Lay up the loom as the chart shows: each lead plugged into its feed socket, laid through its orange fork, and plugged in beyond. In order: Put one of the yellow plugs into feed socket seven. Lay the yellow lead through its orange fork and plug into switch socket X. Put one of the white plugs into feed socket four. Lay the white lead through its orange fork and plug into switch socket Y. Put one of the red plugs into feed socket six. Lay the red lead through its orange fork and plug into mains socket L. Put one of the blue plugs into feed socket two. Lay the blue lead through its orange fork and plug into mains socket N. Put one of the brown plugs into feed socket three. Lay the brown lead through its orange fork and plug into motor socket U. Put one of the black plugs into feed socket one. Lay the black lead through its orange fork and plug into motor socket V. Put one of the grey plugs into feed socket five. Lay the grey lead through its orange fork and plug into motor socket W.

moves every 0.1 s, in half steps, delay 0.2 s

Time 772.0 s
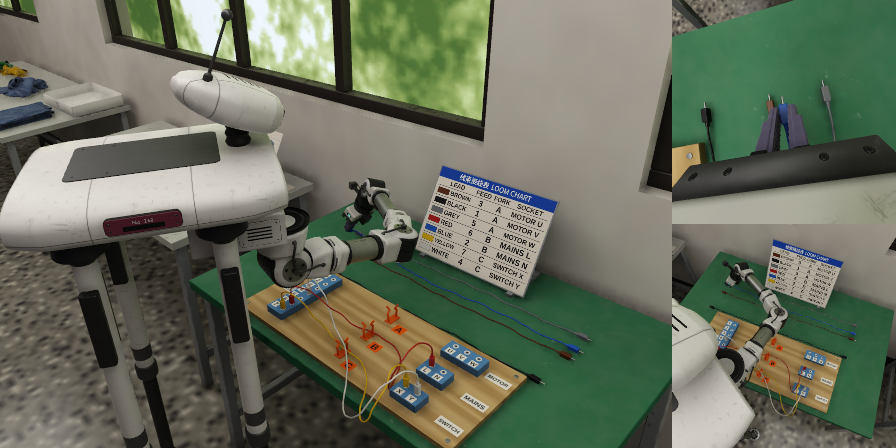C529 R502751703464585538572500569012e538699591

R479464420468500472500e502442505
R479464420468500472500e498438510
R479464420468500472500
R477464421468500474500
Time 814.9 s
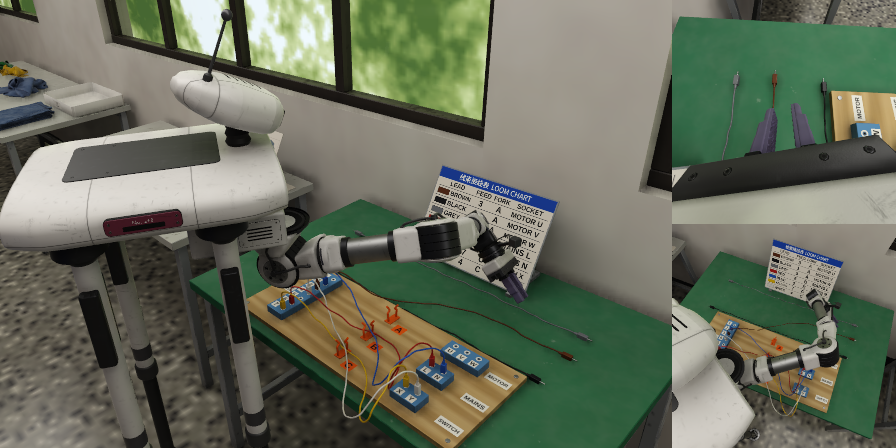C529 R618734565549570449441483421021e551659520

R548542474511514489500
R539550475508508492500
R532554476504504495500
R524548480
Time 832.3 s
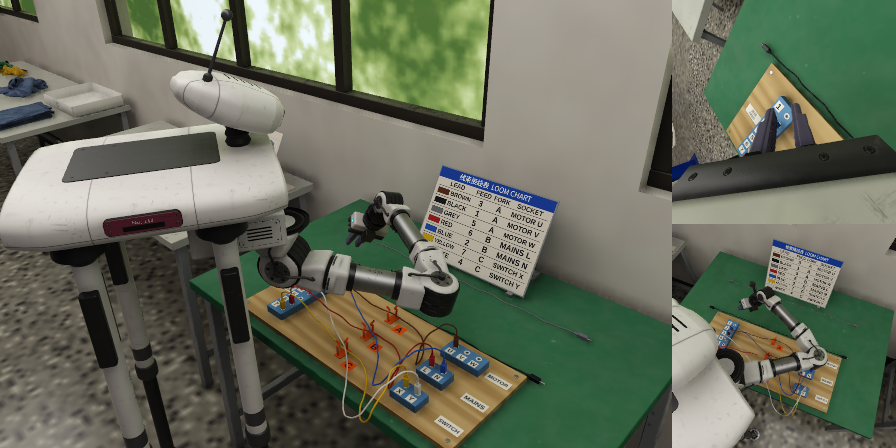C529 R504729641454578542589541522021e553698529

R451518560524474484500
R451518560524474484500
R452520558523474486500
R453524556523476486500e487526557
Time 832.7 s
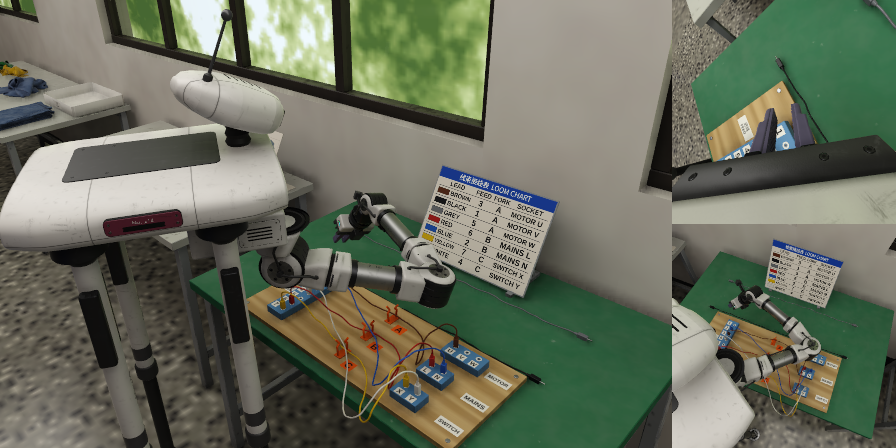C529 R493733653454575546586524546021e553702542

R456528553521478487500
R460534548517482490500
R465540542512486492500
R468550534509492495500
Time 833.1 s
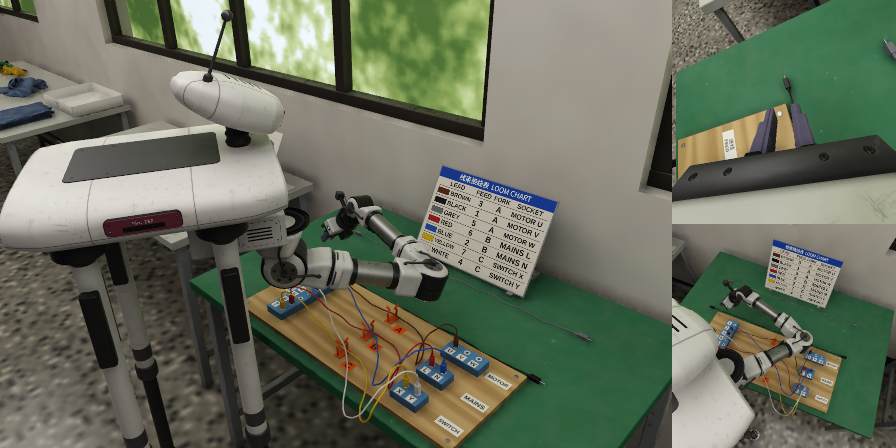C529 R482739666452572550576506565021e550707557

R473554528505496498500
R480550522
R488536514
R493520506
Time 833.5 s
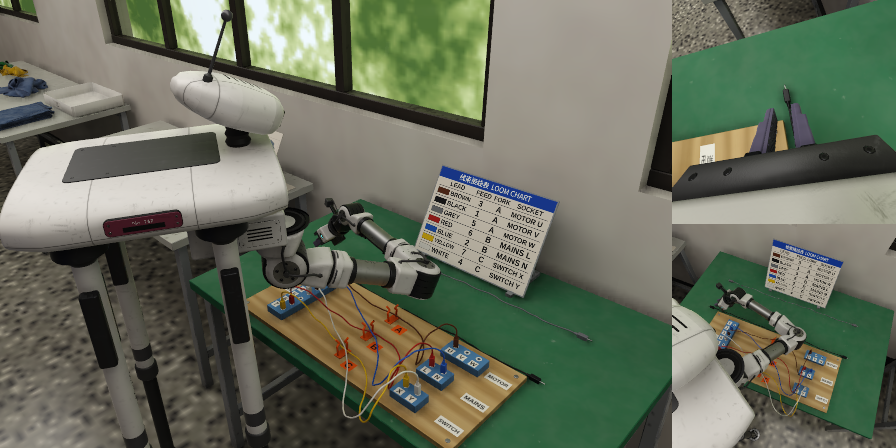C529 R476750673451571551572500569021e547713563

R497508501
hold
hold
hold
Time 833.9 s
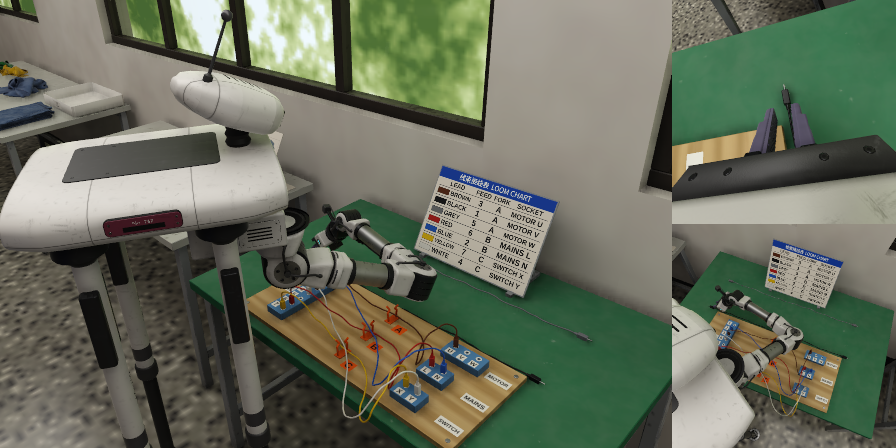C529 R475753675451571551572500569021e546714564

R494506508
R486516518
R474530530
R469538537
R473542534500498500500
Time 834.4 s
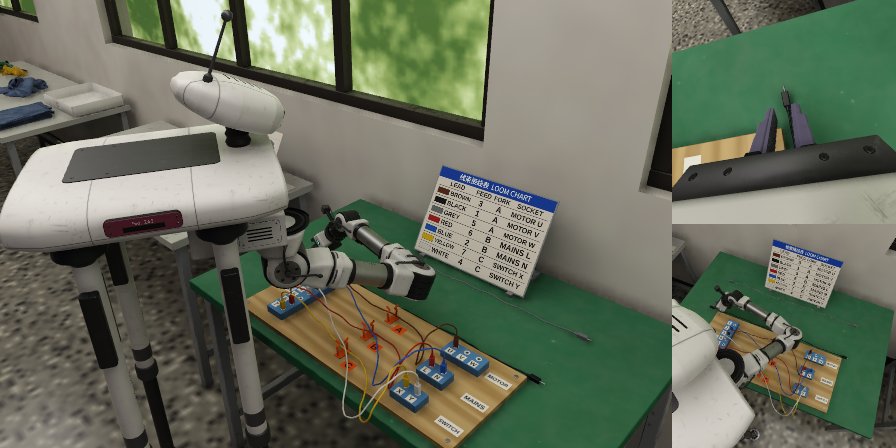C529 R473755676451571551572500569021e545715566

R479538524
R488530512
R496520505
hold
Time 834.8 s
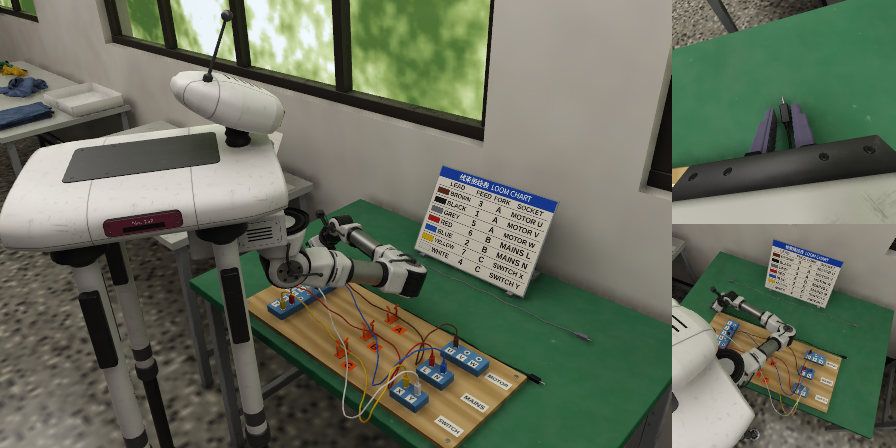C529 R468763683451571550572500570021e540718574

hold
hold
R500500500500500500479
hold
hold
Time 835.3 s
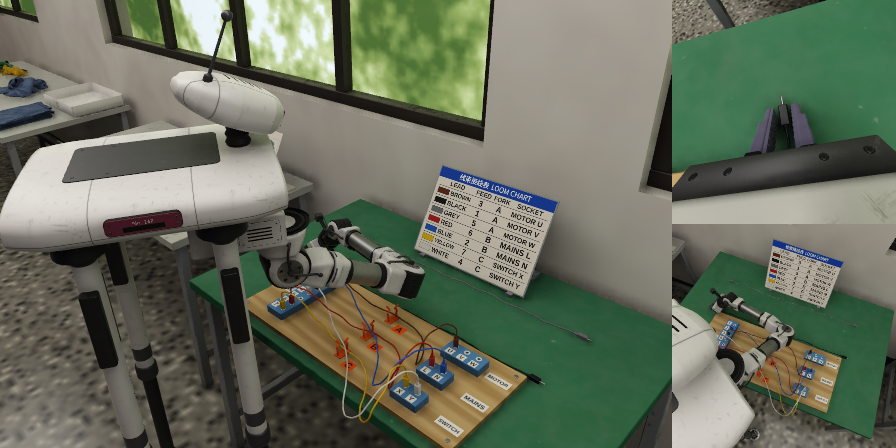C529 R467766684451571550572500570021e540719574

hold
hold
hold
hold
hold
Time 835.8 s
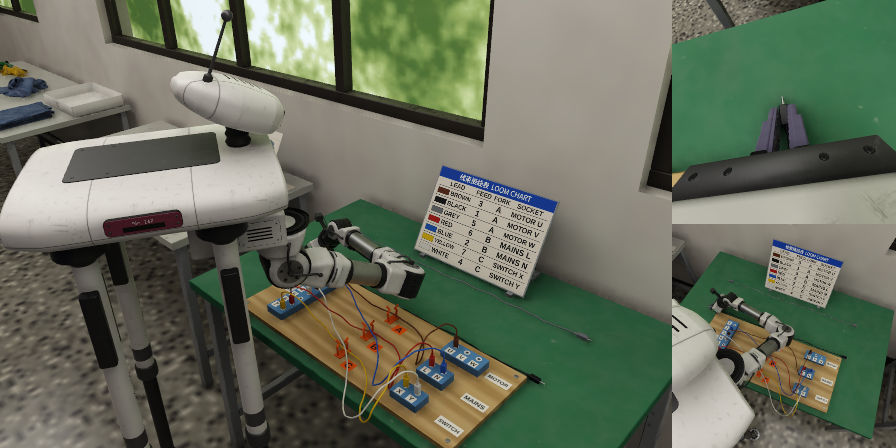C529 R467766684451571550572500570012e540719574

R500486500
R501472498499500497500
R506458492491500490500
R511452485481500483500
R516450478475500477500
R518454473472500473500
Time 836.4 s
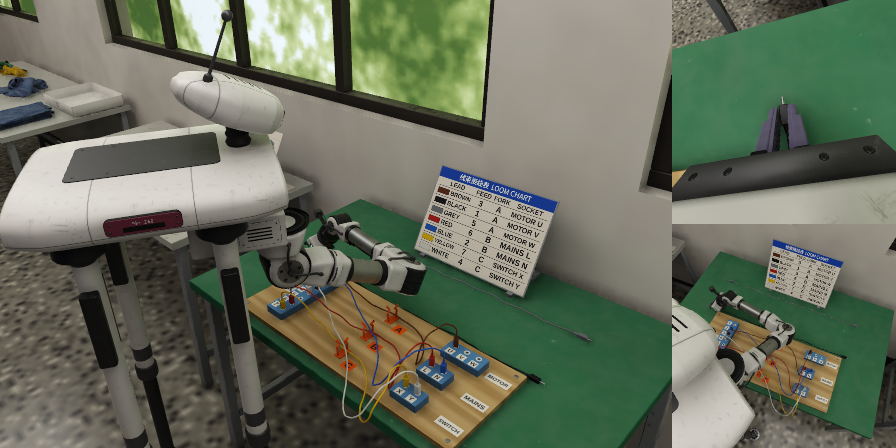C529 R468761683453573549572500570012e541715575

R518456466470500472500
R518458462470500472500
R518460458470500472500
R518462456470500472500
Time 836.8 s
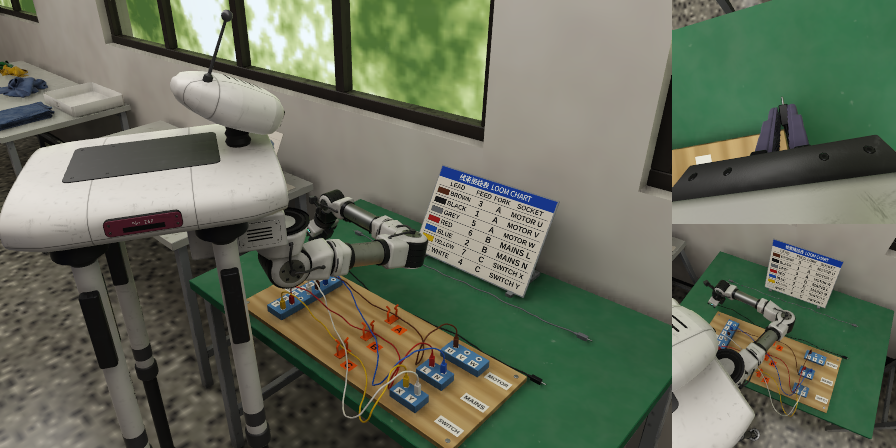C529 R471751677468588534572500569012e543699583

R519462454468500472500
R517462453468500472500
R519460454468502472500
R520460452470502472500
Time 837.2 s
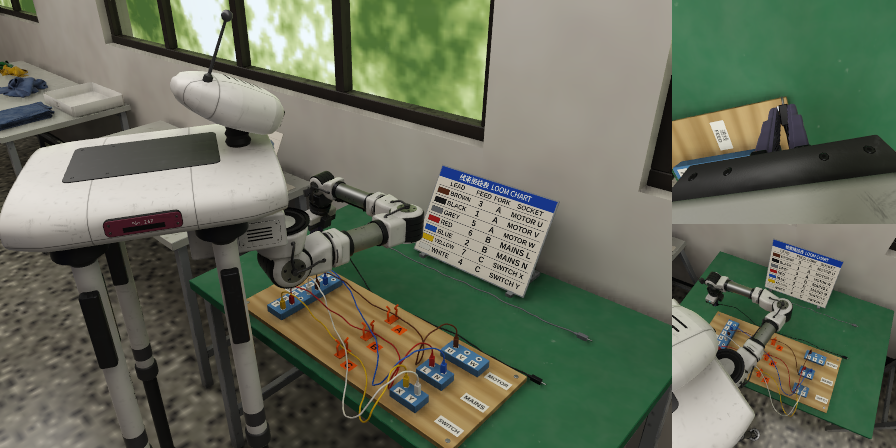C529 R475742668487598514572500569012e541683590

R518464451470500472500
R518470451470500472500
R519478454469500470500
R520486452469500470500e465442527
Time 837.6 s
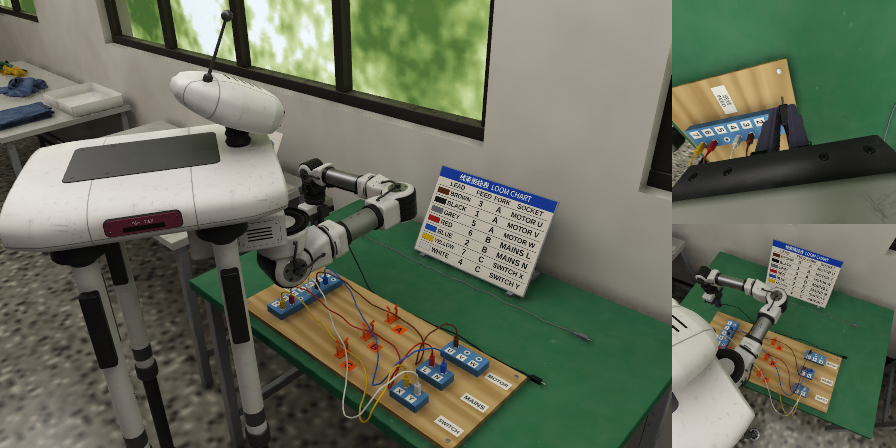C529 R479734658507600493573500569012e537671595

R520496452470500472500e460428524
R520504452470500472500e460444524
R518514451470500472500e464480528
R517522453470500472500e464490530
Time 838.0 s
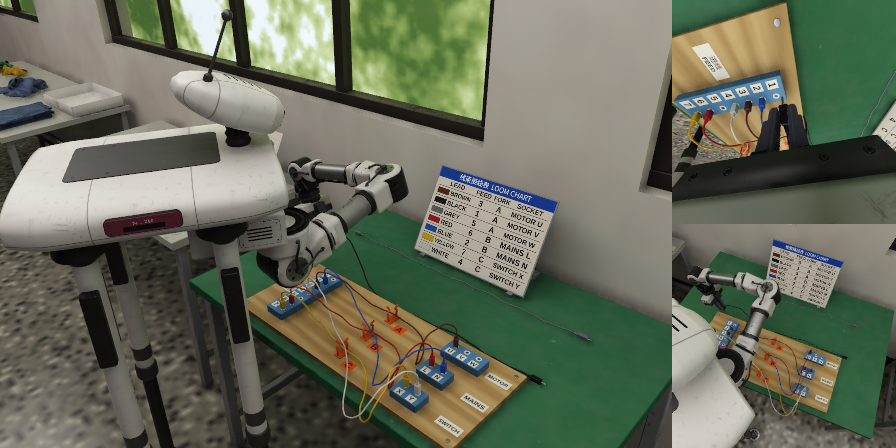C529 R484731648527592472572500569012e530659600

R515532459473502476500e464490530
R514538467478502480500e469502528
R510544476486500486500
R506548485492500492500
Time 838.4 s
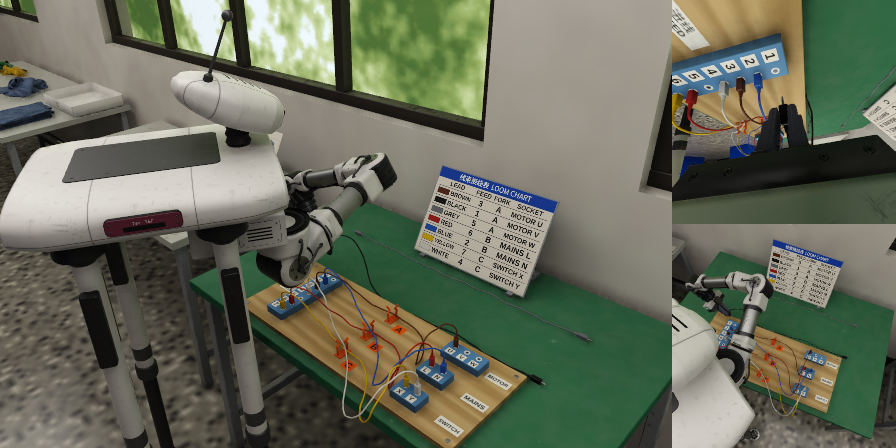C529 R487735639543578454573500569012e523655607

R503538493497500497500e490520513
R501526498498500499500e490504509
R499512502
hold
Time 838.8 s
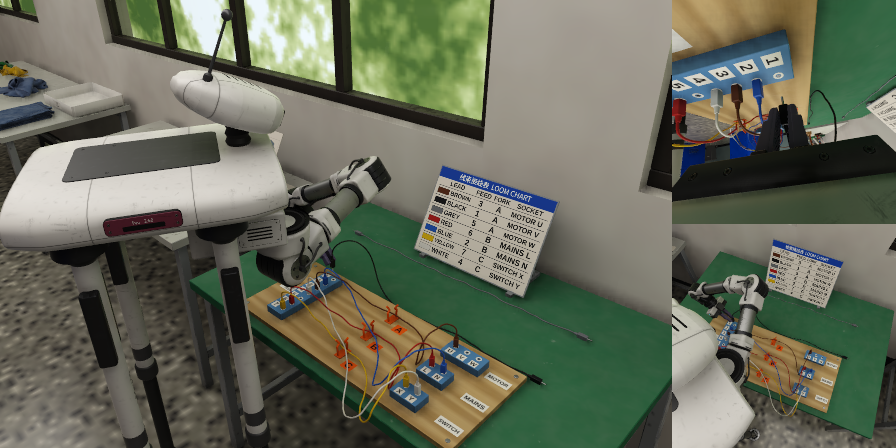C529 R489744635548571449573500569012e520660610

hold
hold
R500508500
R500516500
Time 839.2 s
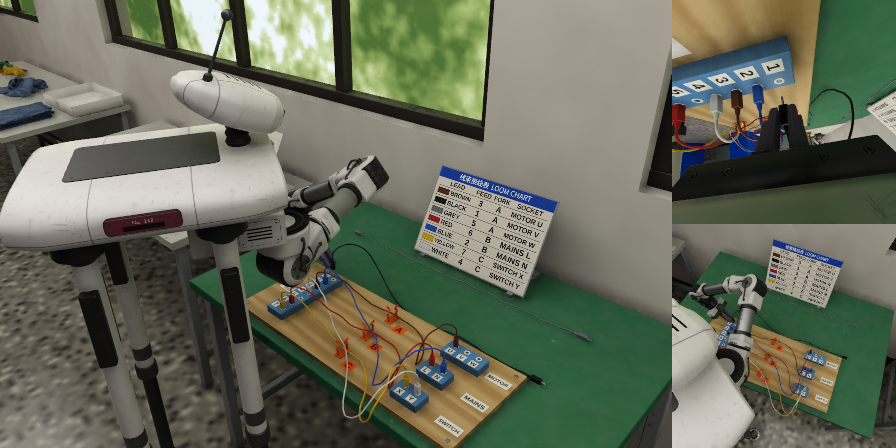C529 R489746635548571449573500569012e519660611

R500524500
R499528502
R499528502
R500526500
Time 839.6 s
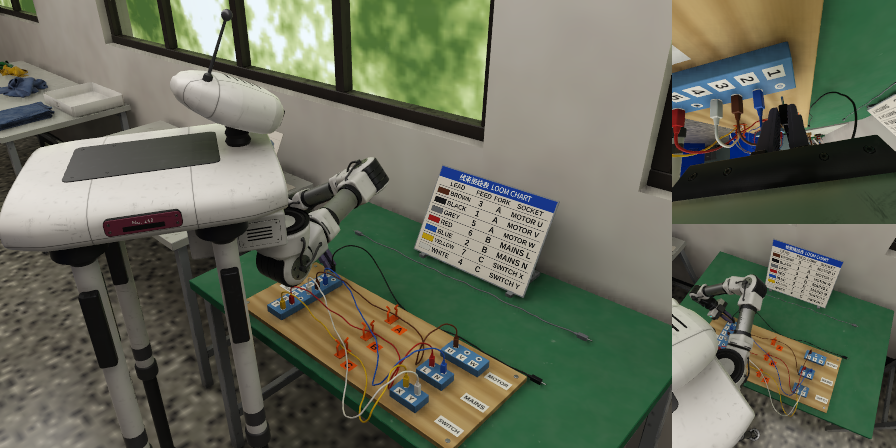C529 R489749635548571448573500569012e518663612

R500524500
R500526500
R500524500
R500522500
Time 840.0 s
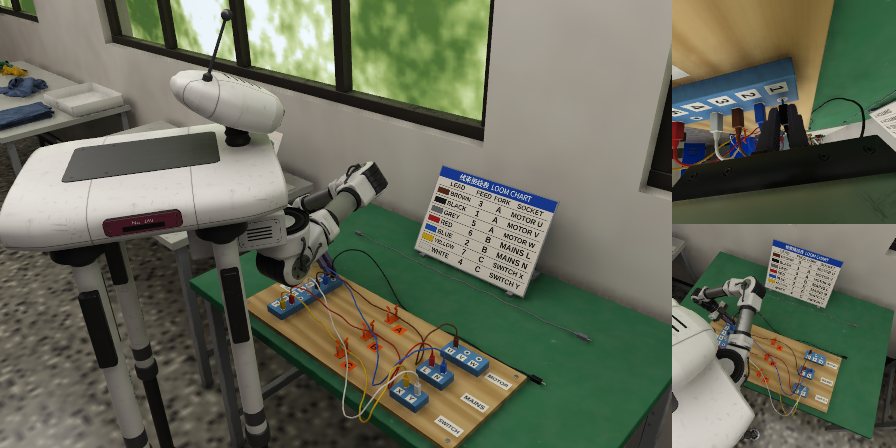C529 R489753635549570448573500569012e518665613

hold
hold
R500508500
R500504500
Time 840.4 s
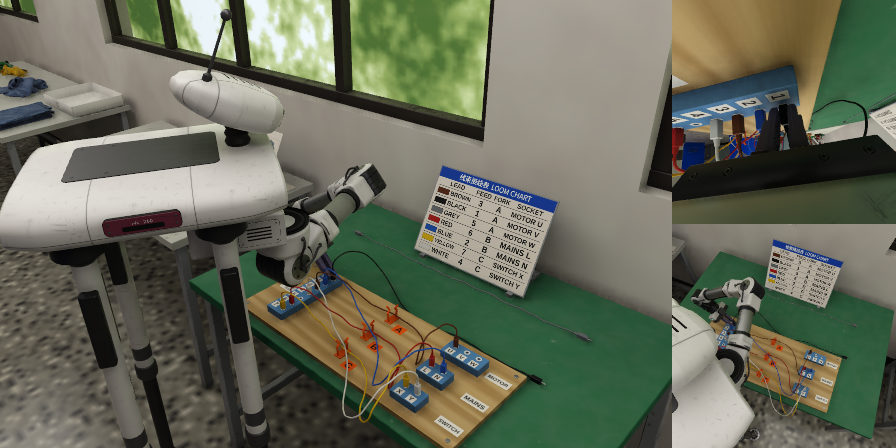C529 R489755635549569448573500569012e517667614

R500500500
R500496500
hold
hold
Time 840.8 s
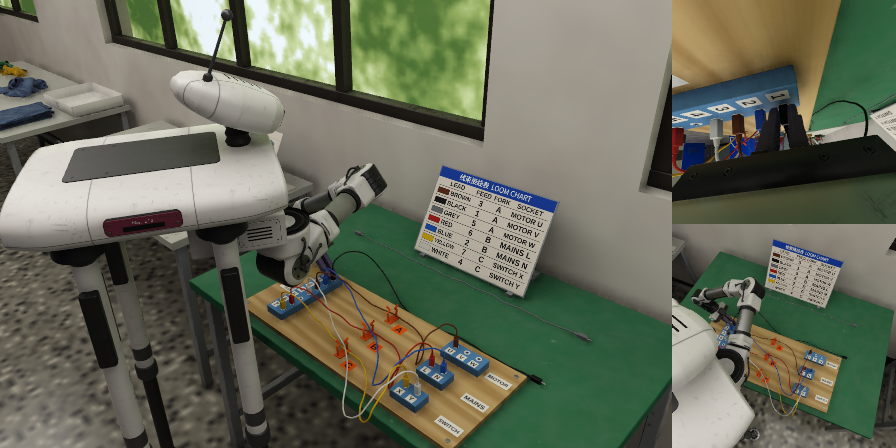C529 R489755635549571448573500569012e518666613

R499496502500500500510
R499496502500500500509
hold
hold
hold
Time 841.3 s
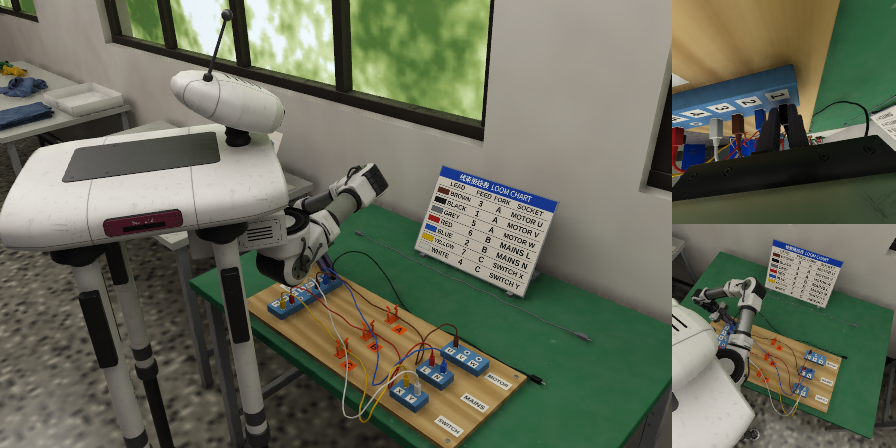C529 R489755635548571449573500569012e518666613

hold
hold
R497492503
R493480506
R486462514501500498500
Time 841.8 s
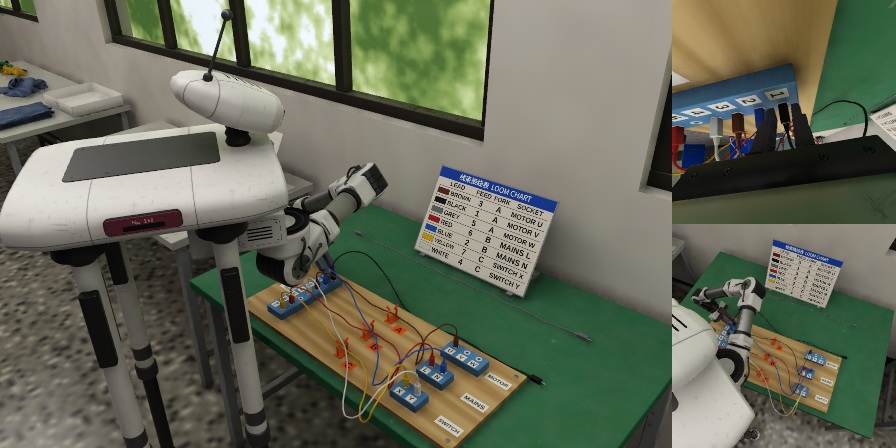C529 R489755635548571449573500569021e518665613

R482448516
R488438512503506497500
R500436504508512492500
R516438492512518488500
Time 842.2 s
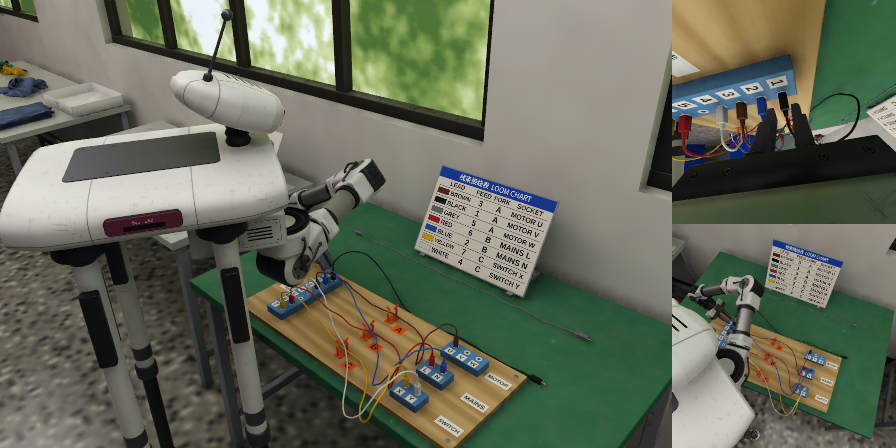C529 R486748638549571449573499569021e516662614

R528440479513524484500
R538444472516528483500
R542450468517530481500
R547456465517530481500
